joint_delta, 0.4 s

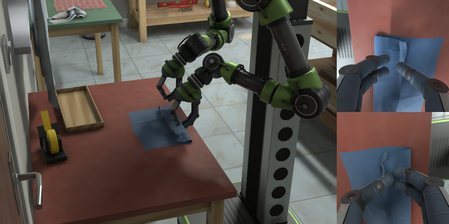R joints -54 -36 140 -43 -72 -125, 288 -100 827, 22 0 -97, -97 0 -22, 0, tips 0 -7 143, 12 8 145, -12 8 145. L joints -48 -38 141 -40 -68 -128, 292 118 827, 22 1 -98, 98 0 22, 10, tips 0 14 145, 12 -13 147, -12 -13 147. Torso joints 565. Base. Camera 704 1566 1650, -22 -86 -46, -97 25 -1

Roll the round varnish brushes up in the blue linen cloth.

R480494498476502526510t500494503i500505502m500505502 L476491497471505534501t500501500i500500500m500500500 B500500500
